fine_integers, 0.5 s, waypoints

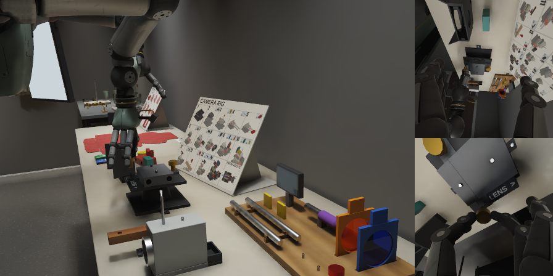R 357 119 127, -2 1 -100, -51 -86 0, 22, tips 0 -21 145, 23 78 145, 0 18 146, -23 83 143. L 452 355 279, -1 -48 -88, 100 0 -1, 126, tips 0 76 145, 23 -74 147, 0 -74 147, -23 -74 147. Base. Camera 207 -990 406, 33 92 -21, 94 -35 -5
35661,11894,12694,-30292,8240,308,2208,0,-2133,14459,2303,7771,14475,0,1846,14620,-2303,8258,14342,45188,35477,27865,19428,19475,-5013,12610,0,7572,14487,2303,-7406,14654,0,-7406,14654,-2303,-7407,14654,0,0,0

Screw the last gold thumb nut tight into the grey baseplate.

35625,12021,12077,-30257,8219,350,731,0,-1189,14117,2303,7861,14461,0,270,14096,-2303,8223,14360,45221,35403,27873,19444,19484,-5001,12610,0,7572,14487,2303,-7406,14654,0,-7406,14654,-2303,-7407,14654,2,-9,-2
